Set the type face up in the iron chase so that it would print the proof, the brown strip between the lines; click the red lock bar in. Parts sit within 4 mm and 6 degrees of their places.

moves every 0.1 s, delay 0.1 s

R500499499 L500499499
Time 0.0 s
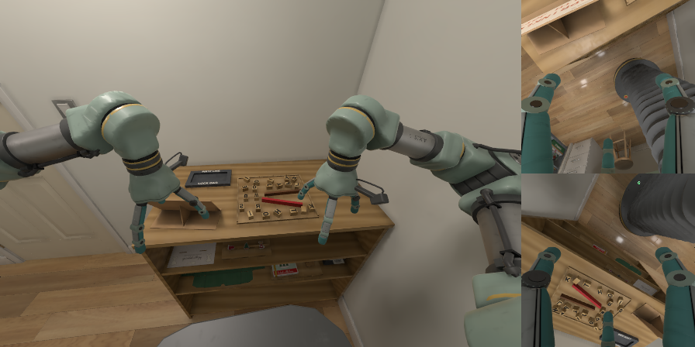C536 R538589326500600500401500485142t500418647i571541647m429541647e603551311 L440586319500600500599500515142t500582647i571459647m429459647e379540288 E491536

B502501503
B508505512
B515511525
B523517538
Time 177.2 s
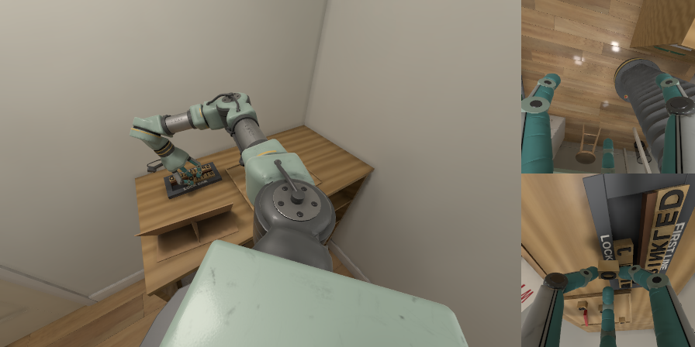C543 R423626376530594515508482598030t500476646i521513647m482511646e475555367 L388582217500600500528500596142t500582647i571459647m429459647e392536148 E426543

R472502504501488498500
R485504502
R494506501
R499510500
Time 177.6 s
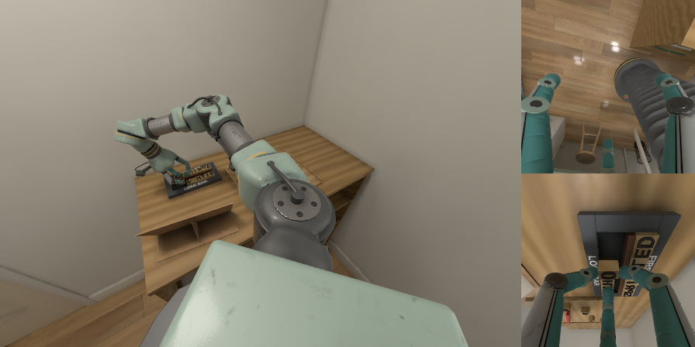C543 R416627378530594518498482598030t500476646i521513647m482511646e467555363 L389582217500600500528500596142t500582647i571459647m429459647e392536148 E426543

R501512499501499501500
R502513498502499501500
R503511497503500502500
R505508498
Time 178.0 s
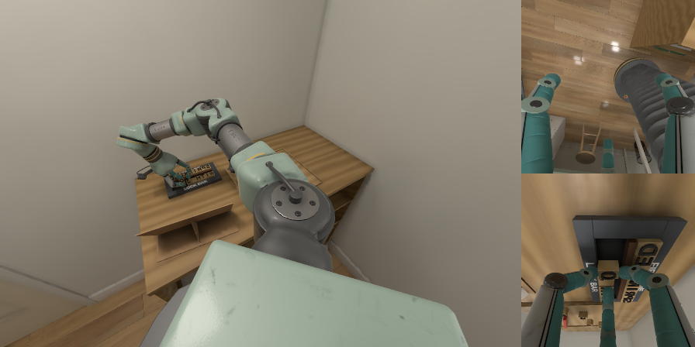C543 R416631377529594520497480598030t500476646i521513647m482511646e467558363 L388582217500600500528500596142t500582647i571459647m429459647e392536148 E426543

R507505499
hold
hold
hold
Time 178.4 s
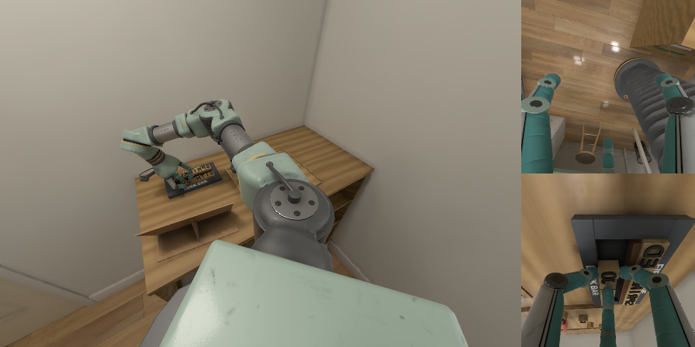C543 R417633378528594521498479598030t500477646i521513647m482511646e469558364 L388582217500600500528500596142t500582647i571459647m429459647e391537148 E426543

hold
R502499499t500501500
Ri499499500
R502498499t500499500i501500500m499500500
Rt500497500i502501500m498501500
R501497499t500497500i503501500m497502500
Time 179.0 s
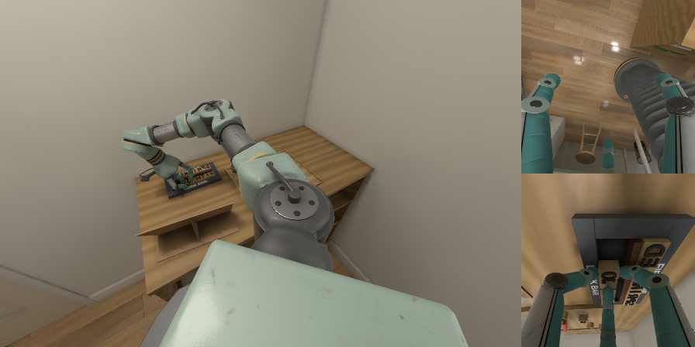C543 R417633377528594521498479598031t500476646i522514647m481511646e469558364 L388582217500600500528500596142t500582647i571459647m429459647e392537148 E426543

R501495499
R501491499t500498500i502501500
R501487499t500499500
R504483499m498501501
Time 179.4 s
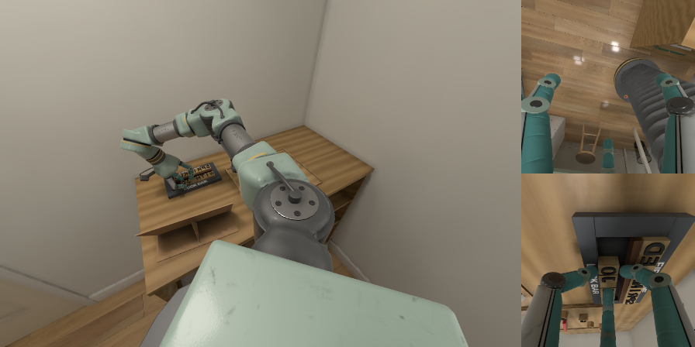C543 R417631377528594521498479598037t500473646i524514647m479512646e469557364 L388582217500600500528500596142t500582647i571459647m429459647e392536148 E426543

R508481501500502500500t500499501m497502501
R519482505500507501500
R533486510499512502500
R550490515499519504500
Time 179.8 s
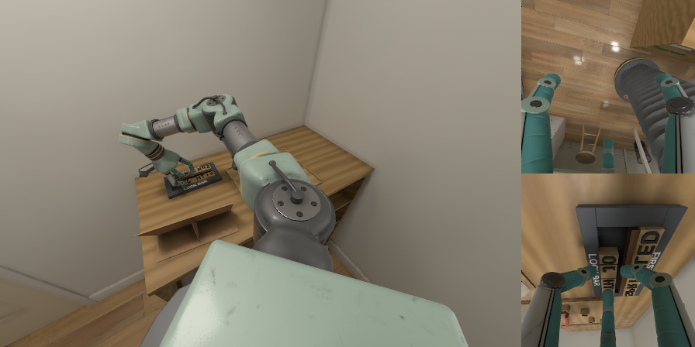C543 R421626378529594520501479598040t500472647i525515647m476514646e474554366 L388582217500600500528500596142t500582647i571459647m429459647e392536148 E426543

R563492519498524504500m499500500
R574493523498528504500
R580494525497530504500
R583494525497531503500
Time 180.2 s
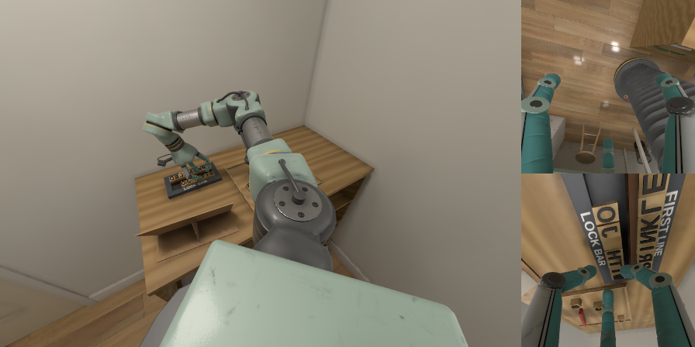C543 R440624384528595511527481595040t500472647i525515647m476514647e496555372 L388582217500600500528500596142t500582647i571459647m429459647e391536148 E426543

R584495525497532502500
R584495525498532500500
R584496526498532499500
R584497526498532498500
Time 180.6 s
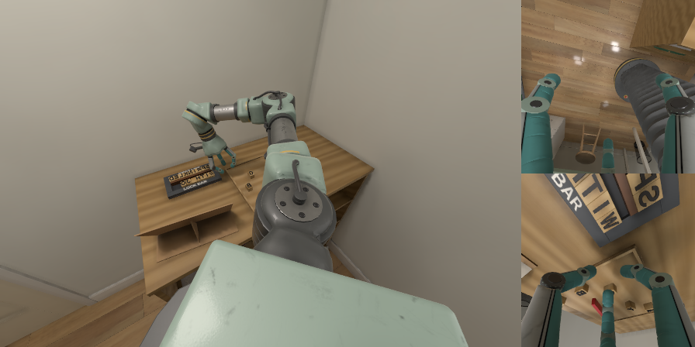C543 R465623392527596498558485580040t500472647i525515647m476514647e518556371 L388582217500600500528500596142t500582647i571459647m429459647e391537148 E426543

R584498526497532498500
R584499525497532497500
R581499524497531496500
R573499522498527495500
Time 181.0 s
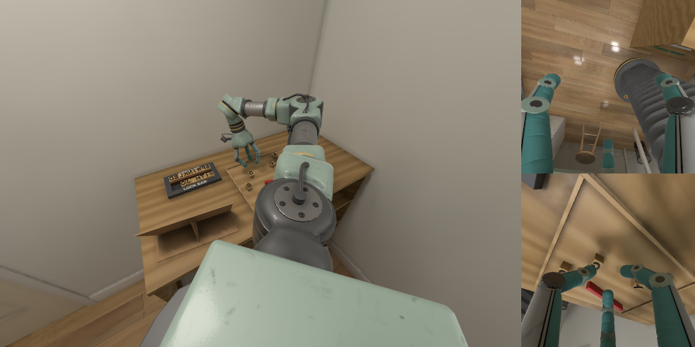C543 R491623400527595485581486556040t500472647i525515647m476514647e534557368 L388582217500600500528500596142t500582647i571459647m429459647e391537148 E426543

R562499518498523495500
R546501513499517496500
R531503508500511498500
R517506504500506499500
